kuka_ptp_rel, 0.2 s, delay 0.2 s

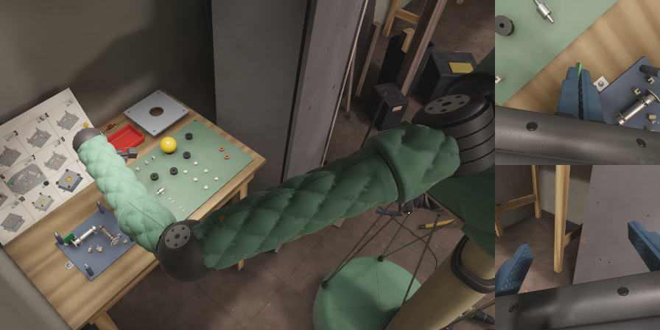R joints -44 21 -20 101 164 -29 -7, 243 -120 693, 80 58 -14, 59 -73 34, 110. L joints 52 63 -64 74 90 -89 49, 735 634 959, -24 -20 -95, -66 75 1, 2. Torso joints 891. Base. Camera -18 894 1983, 44 -45 -78, -69 -72 3

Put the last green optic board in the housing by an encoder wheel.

L: PTP_REL {A1 -0.29, A2 1.35, A3 -0.60, A4 -0.08, A5 -1.49, A6 -1.64, A7 -10.24}
L: GRIP(0.0)
